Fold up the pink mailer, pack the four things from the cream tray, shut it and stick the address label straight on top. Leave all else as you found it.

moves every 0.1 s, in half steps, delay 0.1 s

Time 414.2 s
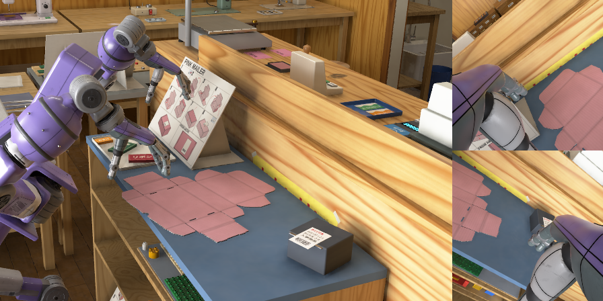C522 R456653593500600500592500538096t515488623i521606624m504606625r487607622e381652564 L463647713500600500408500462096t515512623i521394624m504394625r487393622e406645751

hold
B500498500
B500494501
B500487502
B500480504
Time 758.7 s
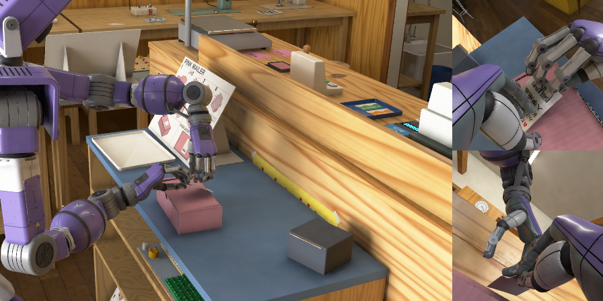C522 R476693663588533534531406512000t514539625i521548624m504555625r487574622e397696574 L486691674486599510462485591029t515475624i521431625m504431625r487430621e416644710

R497506498
hold
R499500502500500500500
hold
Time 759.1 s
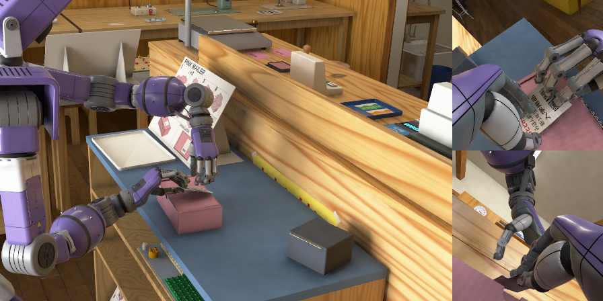C522 R475695663588531535529405512000t514539625i521548624m504555625r487574622e398696574 L486691672486599510462486591029t515475624i521431625m504431625r487430621e416645709

R500500500502502501500
R501500503505508503500
R500498504510514506500
R499496506513518505500
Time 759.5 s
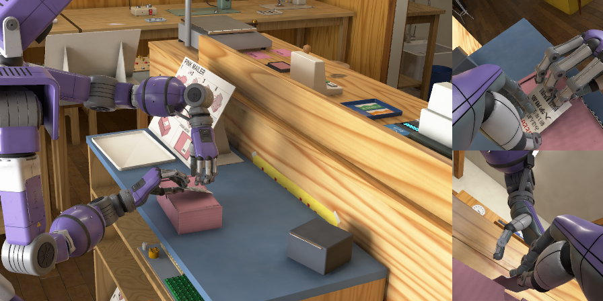C522 R476695663589531533530405509000t514539625i521548624m504555625r487574622e397697575 L486691671486599510462486591029t515475624i521431625m504431625r487430621e416645709

R500498504514518508500
R501498505514518508500
R499498506512516507500
R500498504508512502500
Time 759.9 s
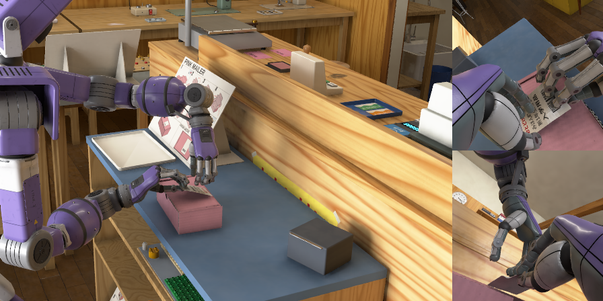C522 R476694664591533524535407494000t514539625i521548624m504555625r487574622e392698586 L486691672486599510462486591029t515475624i521431625m504431625r487430621e416645709

hold
hold
hold
R498504499 L500504500
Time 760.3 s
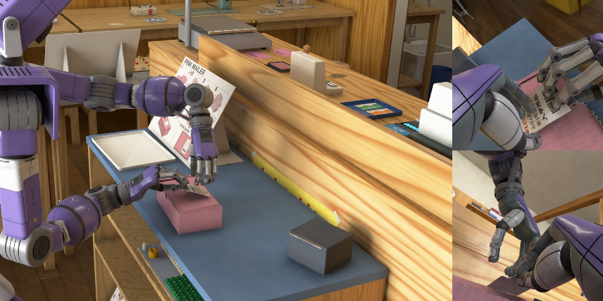C522 R476694664592533521536407491000t514539625i521548624m504555625r487574622e392698587 L486691672486599510462486591029t515475624i521431625m504431625r487430621e416645709

R498506499 L500510500
R498508499 L498514499
R498506499 L498512499
L498516499
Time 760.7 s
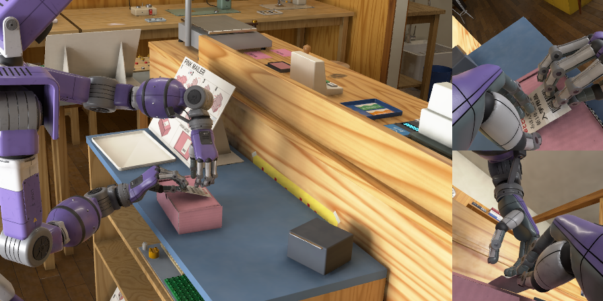C522 R475695664592533521535407491000t514539625i521548624m504555625r487574622e391698587 L486693671486599510462486591029t515475624i521431625m504431625r487430621e416646709

R500502500 L500520500
L498522499
L498522499e497504501
L498522499
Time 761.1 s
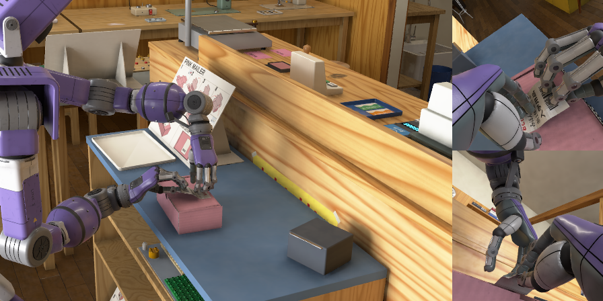C522 R475695664592533522536407491000t514539625i521548624m504555625r487574622e391698587 L486697671487599510462486592029t515475624i521433625m504431625r487430621e416647708

L499524502i500498501
L498522503i500497501
Li500495502
Li500494502m500497502
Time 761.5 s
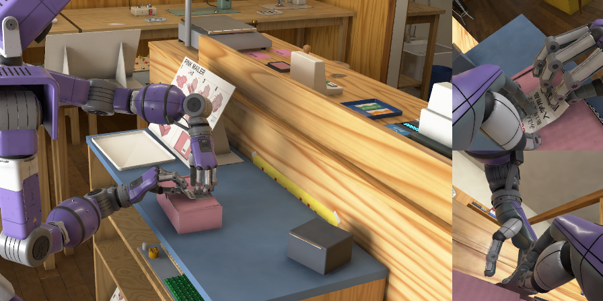C522 R475696664592533521536407491000t513537625i521548624m504556625r487574622e392698587 L486698671487599509462487592027t515475624i521435624m504433624r487430621e416647708

Li500493502
Li500492502
Li500491502m500496502
Rt502504499i500503501 Li500490502m500496503
R502496501t501501500i500501500
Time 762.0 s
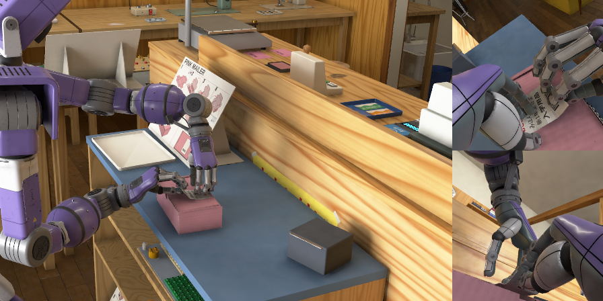C522 R475695664592533521536407491000t513536626i521548624m504556625r487574622e392698587 L486698671487599509462487592027t515475624i521434625m504432624r487430621e416647708

R502494501t500499500m500501500 Li500489502m500495503
R500494500t500499500m500502500r500502500 Li500489502m500495503
R500496500t500499500i500501500m500503500r500503500 Li500489502
R502494501t501500499i500503500m500503500r500504500 Li500489502
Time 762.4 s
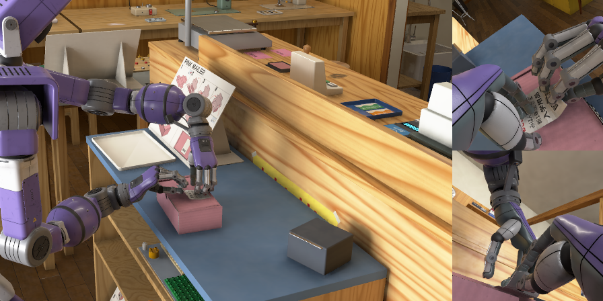C522 R475694664592533521536407491006t512532626i521549624m504557625r487575622e391698587 L486698671488599509462487592028t515475624i521433625m504432624r487430621e415647708

R502494501t501497499i500508501m500505500r500506500 Li500488502m500494504
R502494501t503494498i500514501m500510500r500510500
R499494502t504495497i500513501m500508500r500507500
Ri500509501m500504500r500503500 Lm499493503
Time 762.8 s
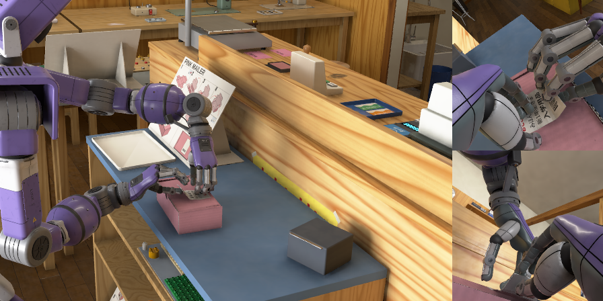C522 R476693664592533521535407491022t512525625i521559625m504565625r487584622e391698587 L486698671488599509462487592029t515475624i521431626m505432625r487430621e415647708

Rt505502498r500498500 Li501489501
Rr500496500
Rt503505500i500501500r500495500
Rt500503501r500496500 Li501493500m499492503
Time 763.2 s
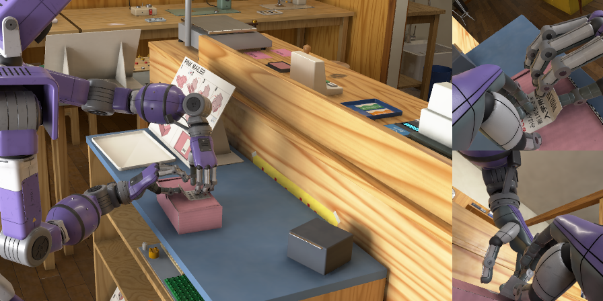C522 R475693664592533521535407491026t516525623i521565625m504567625r487583622e391698587 L486698671488599509462487592031t515475624i521428626m504432625r487430621e415647708

Rt499502501r500496500
R504502500t498501501r500496500 Li501494501
R506504501r500495500 Li500496501
Rr500495500 Li500497501m499491504
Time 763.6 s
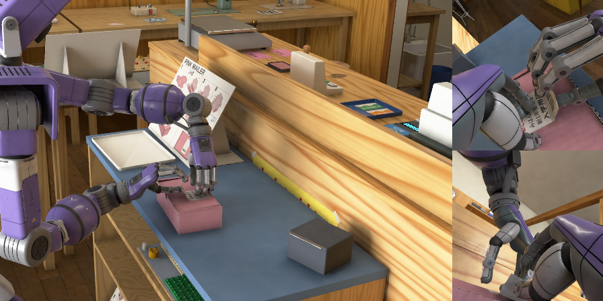C522 R475693664592533522535407491024t515527624i521566625m504567625r487577622e391698587 L486698671488599509462487592031t515475624i521427626m504432625r487430621e415647708

Rr500495500
Rr500496500 Li500498501
Rr500496500 Li500499501
R497502498r500496500 Lm500490504
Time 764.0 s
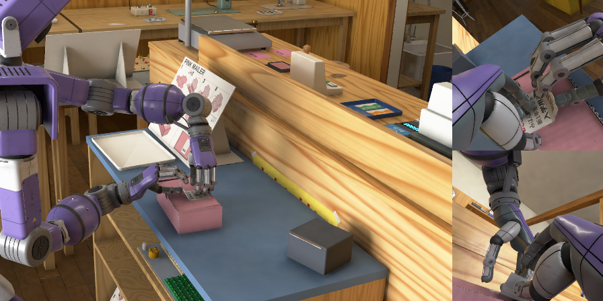C522 R476693664592533522535407491024t515527624i521566625m504567625r487572622e391698587 L486698671488599508462487592031t515475624i521427626m504432625r487430621e415647708

R490502494r500496500 Li501500500
R483502493 Li500501500m500489504
R480502491e490500485
R479502492e491500483 Li500502500
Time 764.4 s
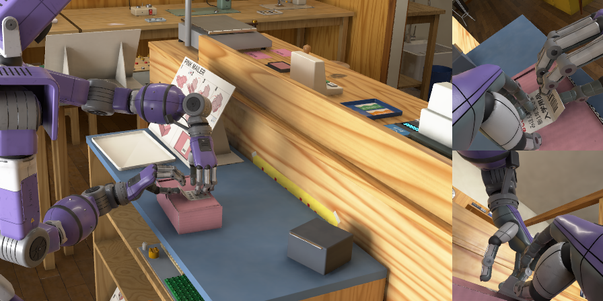C522 R473693663592533522536407491024t515527624i521566625m504567625r487567622e389698585 L486698671488599508462488592030t515475624i521428626m504432625r487430621e415647708

R481502493 Li500502499m499488503
R475500488499498502500 Lm499487503
R464498475 Li500503499
R460496461495494501500 Lm499487504
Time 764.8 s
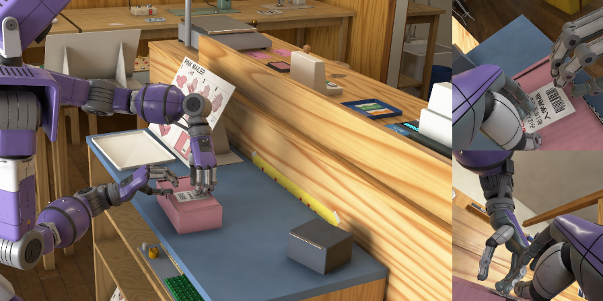C522 R467693660592534522536407492024t515527624i521566625m504567625r487567622e385697581 L486698671488599509462487592030t515475624i521429625m504432624r487430621e415648708

R470494448488488500500 Li499503500m499487505
R479492440486484501500 Lm499487505
R484490435485484503500e501470399 Li500501500m499486505
R486490436485484503500e506464402 Li500499500
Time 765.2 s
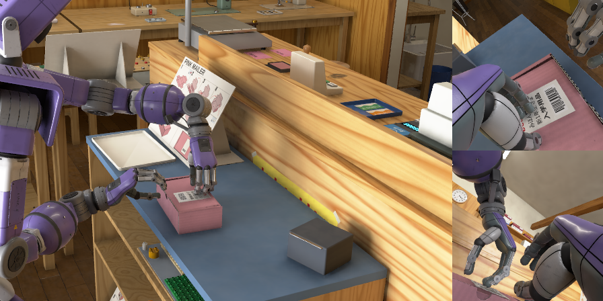C522 R461692650589537527538407502024t515527624i521566625m504567625r487567622e382693563 L486698671488599509462487592029t515475624i521432625m504432624r487430621e415648708

R486490436486482501500
R490492453490486501500
R497496477 Lm500485505
Lm500485505
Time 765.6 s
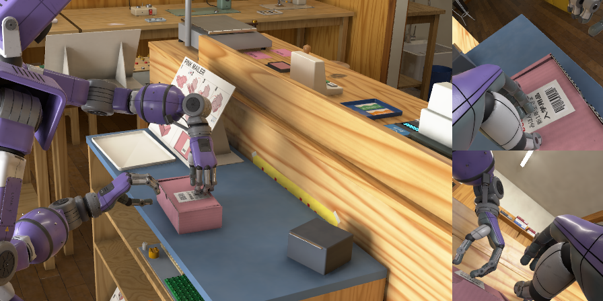C522 R458690639585541533538409514024t515527624i521566625m504567625r487567622e384686548 L486698671488599509462487592029t515475624i521431625m504432624r487430621e415647709

Lm500484506
hold
L496510502m499484506
L492492502
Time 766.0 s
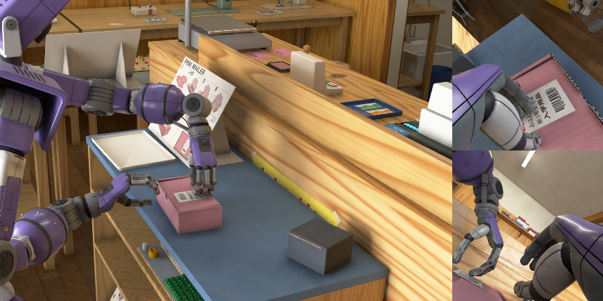C522 R458690639585540533538409514024t515527624i521566625m504567625r487567622e383686548 L486698671488599509462487592029t515475624i521431625m504431625r487430621e415647709

L481486496
R501500498 L467490486501498503500
L456498480
L454500480m501509497
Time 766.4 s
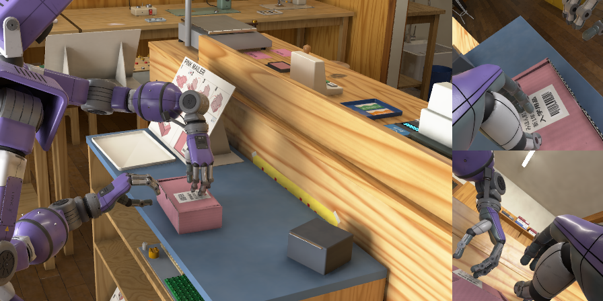C522 R458690638585540533538409514024t515527624i521566625m504567625r487567622e383686547 L481696669487599510461486591037t515475624i521431625m503416630r487430621e412649713

L462504485m501513496
L479514492m500512496
L495520497
L502522501m500503499
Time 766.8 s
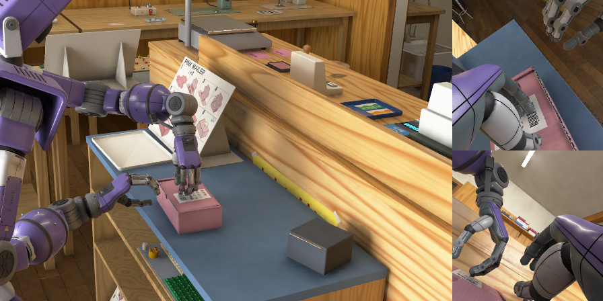C522 R458690638585540533538409514024t515527624i521566625m504567625r487567622e383686547 L475697667487599510461486591031t515476624i521431625m504429626r487430621e409652716

L500518500
hold
hold
Lm500498502
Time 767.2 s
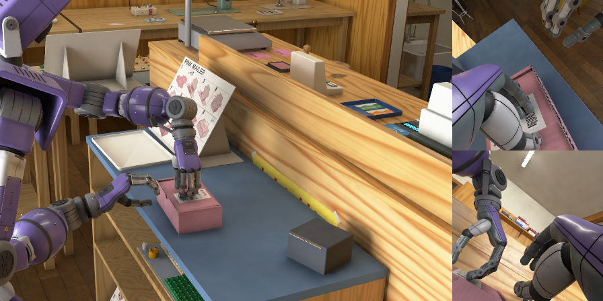C522 R458690638585540533538409514024t515527624i521566625m504567625r487567622e383686548 L475698666487599509461487591029t515476624i521431625m504432624r487430621e409653715

hold
R502500489496496502500t500494500i500506500m500505500r500505500 L494490510t500507500i501492500m500490502r500492501
R506500469493488508500t500489500i500511500m500511500r500511500 L486450520500498500500t500513500i501484500m500482502r500486500e493476528
R508500454490482513500t500484500i500516500m500516500r501513500 L473430540498492496500t500517500i500482500m500478500r500482500e474472554
R507498448490480513500t500482500i500517500m500517500r500514500 L451446564494488494500t500514500i500487500m500486499r500486500
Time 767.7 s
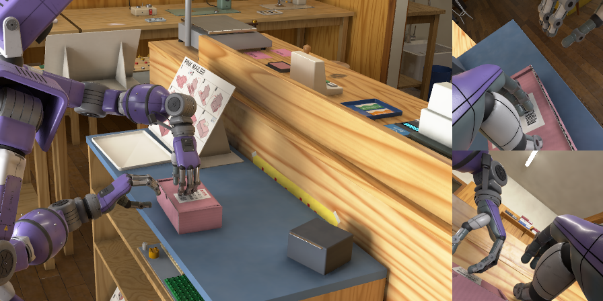C522 R459690634582545536540410519039t515520625i521574625m504574625r487574622e386680539 L474692669488599509460487591050t515484624i522420625m504419626r487420622e406649722

R507498448490480513500i500513500m500512500r500513500 L435472585492484493500m500495499r500493500
R508500449489480515500i500507500m500507500 L429482595492484491500i500498500
R508500449491480516500 L430486594492484491500
R508500447491480516500 L429486595492482491500
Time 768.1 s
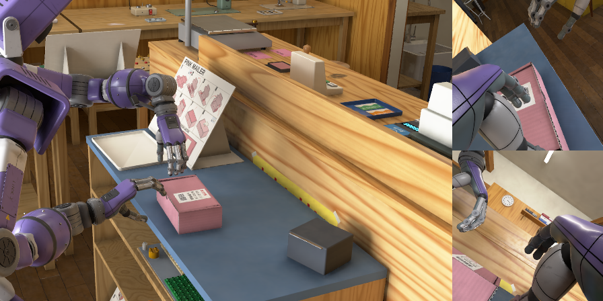C522 R459690624570556544546417532069t515505625i521589626m504589625r487589622e396663523 L461686686494600503450495586070t515495624i521411625m504410625r487410622e386651738

R507500448490482513500 L431486592492482491500
R509500448490482513500 L430486594493484492500e384476546
R510500450490484513500 L436488588493486492500
R508500463491486511500e573396494 L446490573494488494500
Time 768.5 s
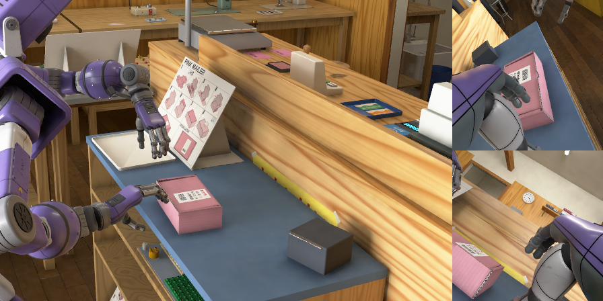C522 R460690613557565550548424544070t515504624i521589626m504589625r487590622e412637515 L447682705501600497440503580070t515495624i521411625m504410625r487410622e362647747

R504500472495486509500e519440495 L455492562494488494500
R503500474494490506500e481468489 L463492548496490495500
R502500480e479486492 L478496526
R502500492e493494496 L493500508
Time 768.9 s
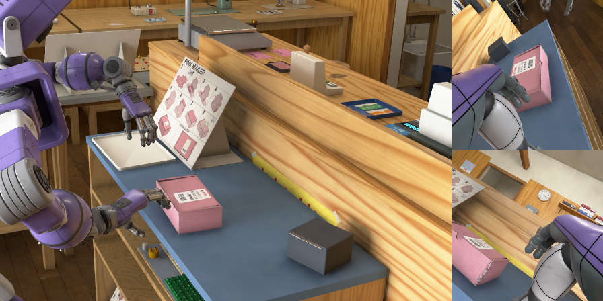C522 R461691608549571551549429551070t515504624i521589626m504589625r487590622e413628513 L438681717506600494434509575070t515495624i521411625m504410625r487410622e349643750

R505500499500500500500
hold
hold
hold
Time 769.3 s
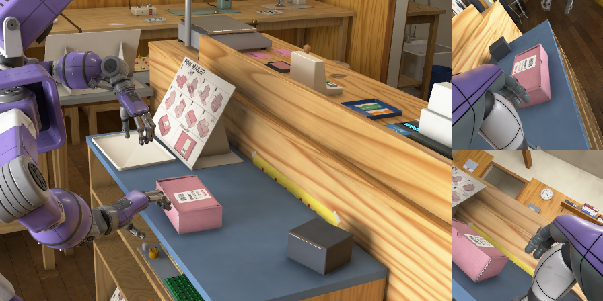C522 R461691607549571551549429551070t515504624i521589626m504589625r487590622e413628513 L438681717506600494434509575070t515495624i521411625m504410625r487410622e350643750

hold
R498498499
hold
hold
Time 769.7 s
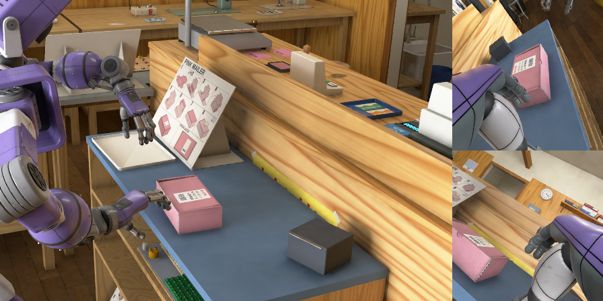C522 R461691607549571551549429551070t515504624i521589626m504589625r487590622e412628513 L438681717506600494434509575070t515495624i521411625m504410625r487410622e350643750

R497500501
hold
hold
hold
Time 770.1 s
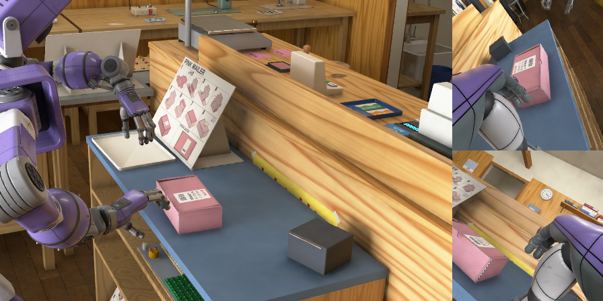C522 R461690607549571551549429551070t515504624i521589626m504589625r487590622e412628513 L438681717506600494434509575070t515495624i521411625m504410625r487410622e350643750

hold
hold
hold
hold
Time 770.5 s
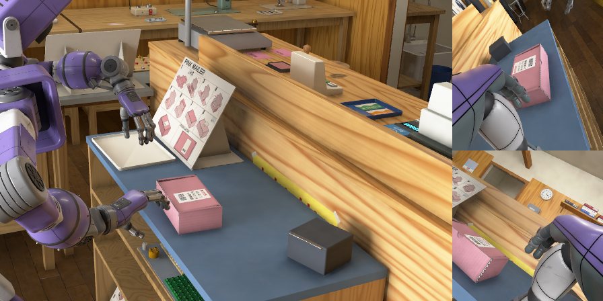C522 R461690607549571551549429551070t515504624i521589626m504589625r487590622e412628513 L438681717506600494434509575070t515495624i521411625m504410625r487410622e350643750

done
